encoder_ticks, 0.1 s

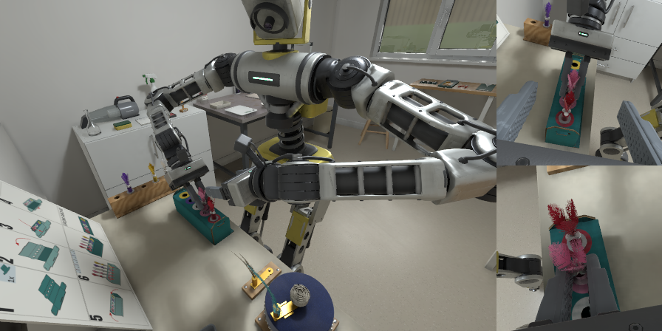R joints 62 44 -87 115 -98 44 -27, 355 -9 879, -1 67 -74, 100 1 0, 15. L joints 45 70 -58 122 -51 46 -67, 349 106 1001, 1 -91 -42, -100 -2 0, 80. Torso joints 429. Base. Camera 601 463 1294, -58 -64 -50, -72 69 -4
2750,2548,1056,3356,937,2552,1741,15,2558,2846,1386,3435,1464,2567,1289,80,429,0,0,2048

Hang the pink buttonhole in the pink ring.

2736,2543,1050,3341,930,2540,1726,12,2557,2846,1386,3436,1464,2566,1289,80,429,0,0,2048
